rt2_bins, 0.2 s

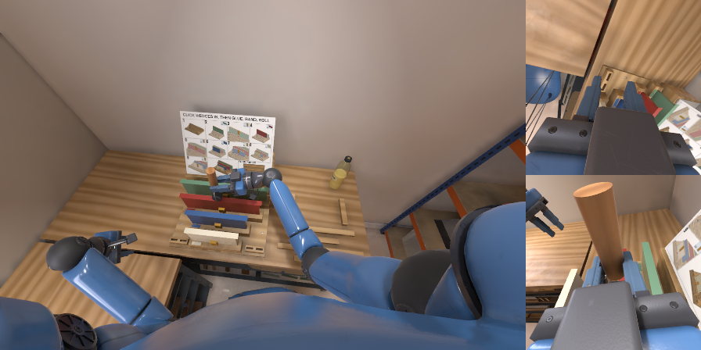R 537 111 259, 15 97 -20, 99 -15 1, 30. L 365 420 206, 34 0 -94, 94 1 34, 36. Base. Camera 103 -10 894, 58 -9 -81, -15 -99 0

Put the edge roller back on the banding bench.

0 128 128 128 128 128 128 255 128 128 128 128 128 128 158 128 128 128
